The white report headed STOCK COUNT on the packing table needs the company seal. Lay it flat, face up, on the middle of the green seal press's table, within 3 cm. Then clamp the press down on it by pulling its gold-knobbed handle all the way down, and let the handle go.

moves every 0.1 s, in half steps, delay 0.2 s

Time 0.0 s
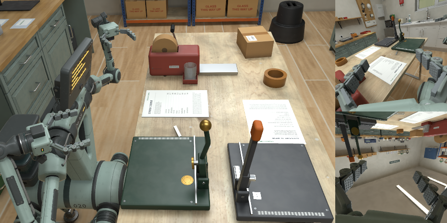C538 R427668442588507547456475586116e395737378 L443668591558510419419497442116e411746648

hold
R500496500 L500496500
R500484500e500484500 L500484500e500484500
R500468500e500468500 L500468500e500468500
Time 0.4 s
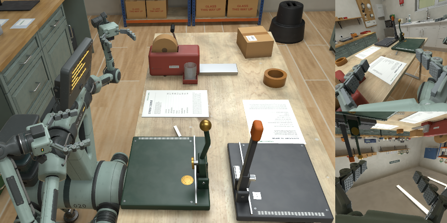C538 R427668442588507547456475586116e395737378 L443668591558510419419497442116e411746648

R500454500e498454499 L500454500e499454502
R500450500e495450497 L500450500e498450504
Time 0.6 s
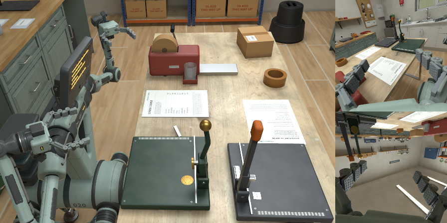C538 R427665442588507547456475586116e395736378 L443665591558510419419497442116e411745648

R500454500e496452498 L500452500e499452502
R500458500e500458500 L500458500e500458500
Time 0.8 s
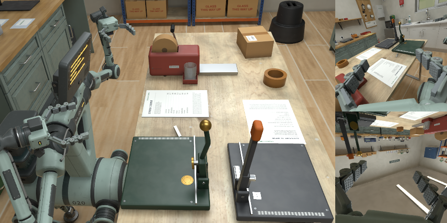C538 R427659442588507547456475586116e395731378 L443659591558510419419497442116e411740648

R500460500e502460501 L500460500e500460500
R500460500e500460500 L500460500e500460500
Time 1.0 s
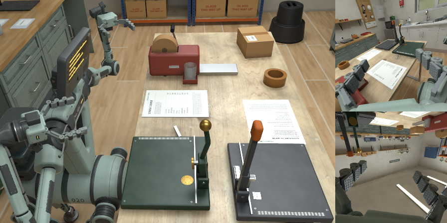C538 R427654442588507547456475586116e394725378 L443654591558510419419497442116e411734649

R500462500e500462500 L500462500e500462500
R500466500e504466502 L500466500e501468498
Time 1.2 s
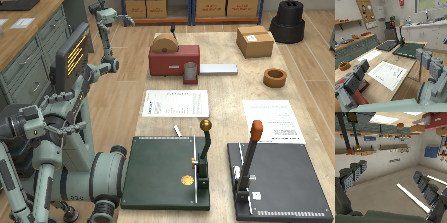C538 R427650442588507547456475586116e395721378 L443650591558510419419497442116e411729649

R500478500e509478504 L500478500e503480493
hold
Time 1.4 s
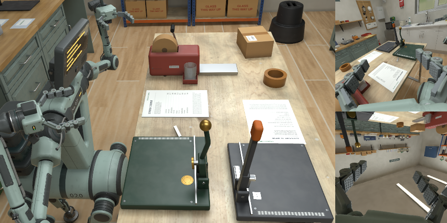C538 R427645442588507547456475586116e394716377 L443646591558510419419497442116e411725649

hold
hold
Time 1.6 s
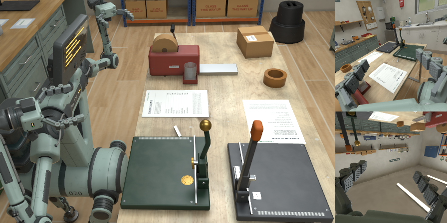C538 R427644442588507547456475586116e395713378 L443644591558510419419497442116e411722648

hold
hold
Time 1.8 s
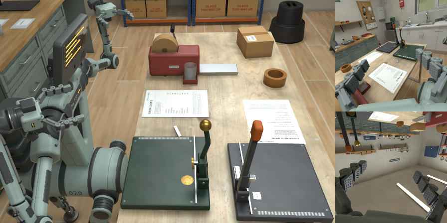C538 R427644442588507547456475586116e396714378 L443644591558510419419497442116e411723648

R514500516509490513497 L520526485509496509487
R530502535520480527490 L542554469516494517471
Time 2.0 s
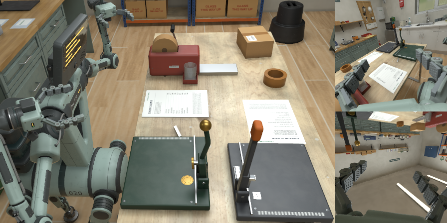C538 R427644442588507547456475586116e396713378 L443644591558510419419497442116e411722648

R533512547533468543500 L553570459521492521500
R524520556544456552483 L558576459524490523460
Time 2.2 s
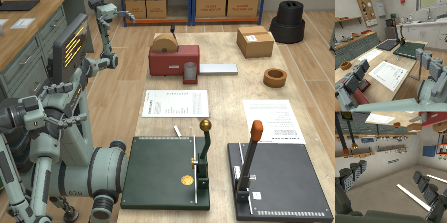C538 R429644445585511552453468582116e395713378 L446648589559516421420496440116e411722648

R513524560547450558500 L558578459526490524460
R507524563546446560488 L558578459524490525460
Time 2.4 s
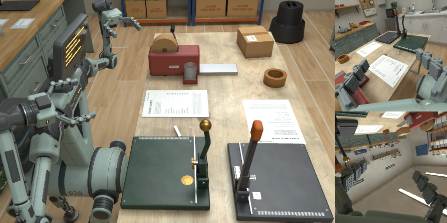C538 R432645451574517565450448570110e394713378 L452656584559528424422495437115e409722649

R510520567546446560500 L558576459524488525460
R515518570545450562492 L558578459526488524460
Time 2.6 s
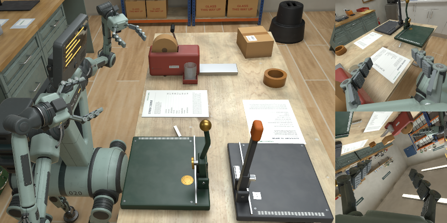C538 R434648457555519581453426549097e394716379 L459665580559540430425494434094e407720650

R522518569544454566500 L557576456524490523466
R529518569543460572492 L556574458524490523466
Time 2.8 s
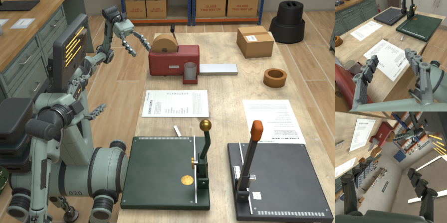C538 R435650465533514593465410526091e394719380 L465673575557552437429493430065e405714652

R531520569541466576500 L556576458524490523500
R528518565541468576491 L555578460523490522484
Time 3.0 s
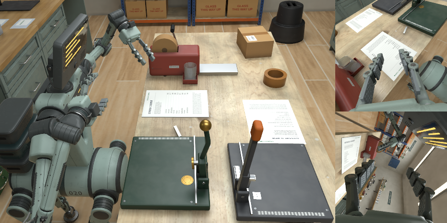C538 R438652473514504599487401506085e394720380 L471682570554563444432493427036e403704655

R523512562540470577500 L557578461523490522500e519316469
R518504560538470578490 L557576461523490522489e553324441
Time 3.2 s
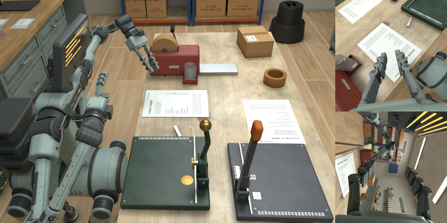C538 R441655480502492600517402491078e394720380 L478691565549573453435494424022e401687656

R513492555537468576500 L555576460521490521500e577348420
R509484551535468570495 L552574461521490521493e590382410
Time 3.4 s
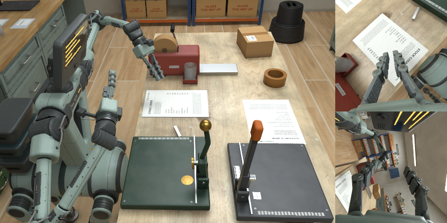C538 R444656487495476597547414481071e397721381 L484699561544581462438496421011e403666653

R504484542527472555500 L545564466516492517500
R503488530517480537500 L533548474513494511500
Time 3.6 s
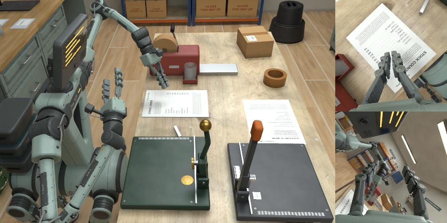C538 R445654493491461592571433478063e402725384 L490708557537588471442498419004e412648644

R501492516508490520500 L518524486506496505500
hold
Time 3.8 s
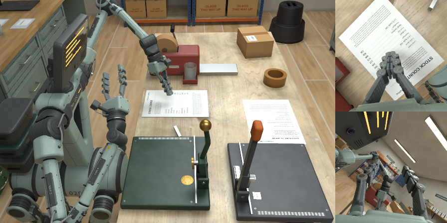C538 R446653498491451587584450481062e408730388 L494715553532592478444499417000e422639634

L501498498
R499500502500500500500
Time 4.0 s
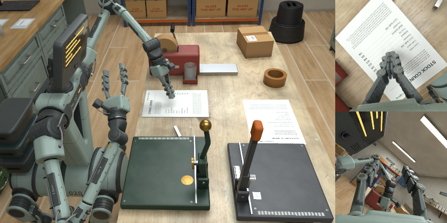C538 R446652499491448585587455482062e411732390 L496717552531593480445500416000e426636629

hold
R499498502501500503497
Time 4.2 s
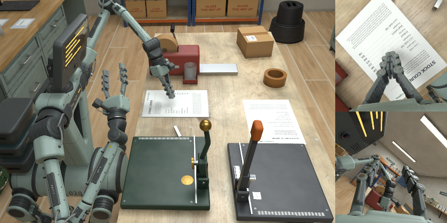C538 R446652499491448585587455482062e411732389 L496717552531593480445500416000e427636629

R501496512506494512500 L499510502
R506496525510486525494 L499522502
